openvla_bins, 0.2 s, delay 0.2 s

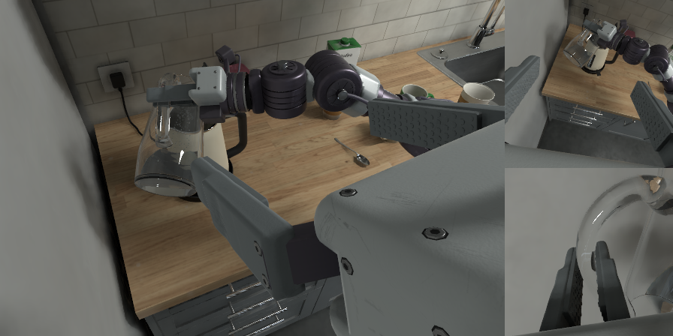R -173 -117 595, -99 3 15, 15 16 97, 15. L 31 -11 194, -41 -24 88, 89 -33 32, 104. Camera 747, 3 -66 -75

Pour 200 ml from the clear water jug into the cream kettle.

127 129 127 132 127 128 1 128 128 128 128 128 128 255
